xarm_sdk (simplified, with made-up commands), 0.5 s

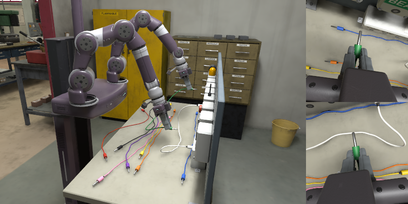R 435 -60 100, 40 -5 -91, -2 -100 4, 13. L 491 294 207, 39 4 -92, 9 -100 0, 13. Base. Camera 615 -1034 591, -24 91 -35, 96 27 2
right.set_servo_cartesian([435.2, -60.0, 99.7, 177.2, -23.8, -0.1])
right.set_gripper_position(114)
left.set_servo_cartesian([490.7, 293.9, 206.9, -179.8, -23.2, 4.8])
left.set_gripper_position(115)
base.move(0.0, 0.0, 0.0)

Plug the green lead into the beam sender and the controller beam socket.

right.set_servo_cartesian([504.5, -62.2, 96.7, 179.8, -23.9, -1.0])
right.set_gripper_position(0)
left.set_servo_cartesian([528.5, 292.3, 200.8, -179.9, -23.7, -0.8])
left.set_gripper_position(0)
base.move(-0.1, -0.1, 0.0)
